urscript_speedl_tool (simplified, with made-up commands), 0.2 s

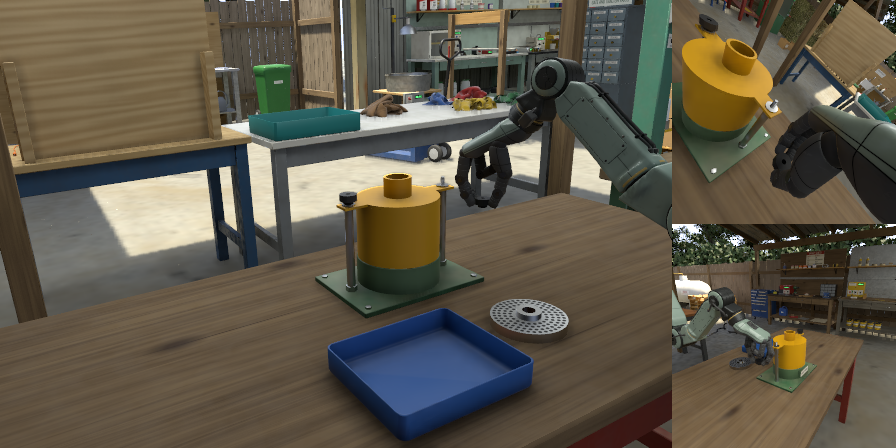R 279 318 1072, 0 100 0, -77 0 64, 24, tips 19 34 148, 31 76 150, 8 77 150, -13 51 67. Camera 459, -1 32 95, 100 4 0

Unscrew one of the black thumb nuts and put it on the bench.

speedl(in_tool([-0.012, -0.005, 0.230, 0.00, 0.00, 0.00]), a=5)
rq_move(236)
set_thumb([0.000, 0.000, 0.000])
set_index([0.000, 0.000, 0.000])
set_middle([0.000, 0.000, 0.000])
set_ring([0.000, 0.000, 0.000])
